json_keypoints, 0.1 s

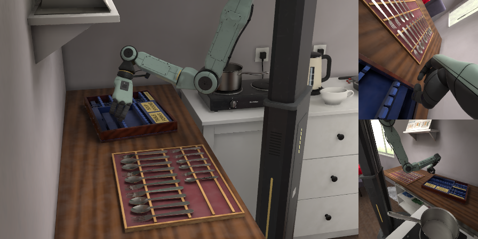R 524 204 102, 35 9 -93, -58 80 -14, 4, tips 23 40 129, 24 73 131, 8 52 90, -13 49 79. Base. Camera -508 1581 813, 44 -81 -39, -88 -48 0
{"arm": {"points": [482.7, 193.3, 214.2, 531.2, 194.6, 103.9, 517.6, 213.6, 100.6], "thumb": [22.7, 40.0, 128.9], "index": [24.3, 73.1, 130.9], "middle": [8.3, 52.2, 89.6], "ring": [-13.2, 48.7, 79.2]}, "base": [0.0, 0.0, 0.000]}

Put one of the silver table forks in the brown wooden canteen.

{"arm": {"points": [447.4, 226.5, 208.8, 493.8, 228.6, 97.5, 480.0, 247.4, 94.6], "thumb": [22.8, 40.0, 128.9], "index": [24.3, 73.2, 130.8], "middle": [8.3, 52.2, 89.2], "ring": [-13.2, 48.5, 78.7]}}
